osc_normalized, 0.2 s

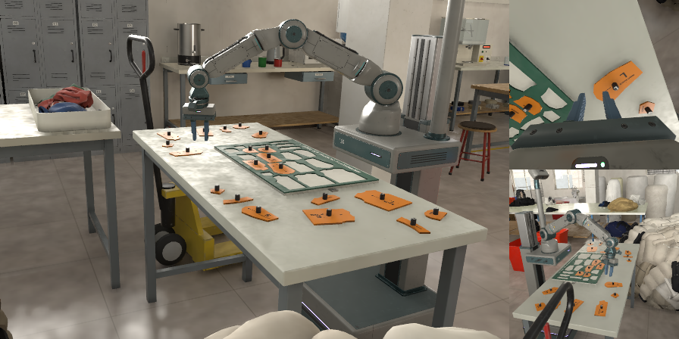R 656 -260 887, -9 -13 -99, 86 -51 -1, 32. Base. Camera 1275 1430 1329, -43 -85 -30, -90 44 4

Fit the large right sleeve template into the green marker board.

[0.145, -0.110, -0.053, -0.019, 0.011, 0.107, 0.42, 0.000, 0.000, 0.000]
